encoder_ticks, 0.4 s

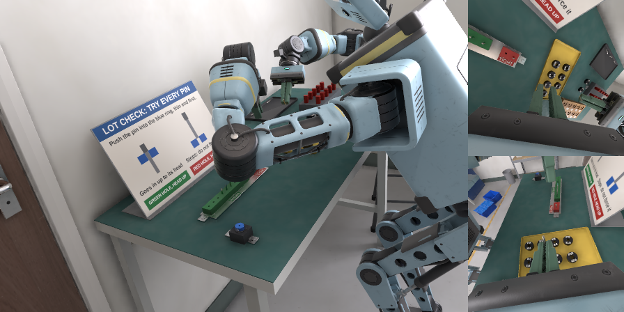R joints 120 38 -78 110 120 -59 -40, 445 -4 146, -19 73 -65, 96 26 1, 3. L joints 115 55 -55 123 104 -90 90, 440 177 174, 11 -42 -90, 32 -85 43, 12. Torso joints 304. Base. Camera -161 1093 575, 56 -71 -44, -82 -55 -16
3416,2481,1158,3296,3412,1374,1595,3,3356,2674,1418,3449,3233,1023,3069,12,304,0,0,2048

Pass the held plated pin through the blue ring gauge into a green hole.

3419,2482,1159,3296,3414,1372,1596,0,3368,2534,1410,3465,3155,1142,3161,12,302,0,0,2048
